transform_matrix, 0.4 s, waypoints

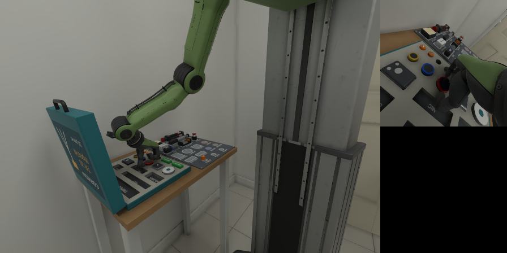R 258 -418 819, -2 -3 -100, -90 -44 3, 30, tips 16 16 107, 16 78 108, 6 44 74, -10 40 66. Base. Camera 460 237 1159, -52 -81 -27, -83 55 -6
matrix: 0.442 -0.897 -0.024 0.258 -0.897 -0.441 -0.029 -0.418 0.016 0.034 -0.999 0.819; gripper: 0.030; thumb: 0.016 0.016 0.107; index: 0.016 0.078 0.108; middle: 0.006 0.044 0.074; ring: -0.010 0.040 0.066
base: 0.000 0.000 0.000

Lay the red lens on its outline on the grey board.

matrix: 0.441 -0.897 -0.019 0.258 -0.897 -0.441 -0.028 -0.419 0.017 0.029 -0.999 0.815; thumb: 0.015 0.016 0.107; middle: 0.006 0.043 0.074; ring: -0.010 0.041 0.066
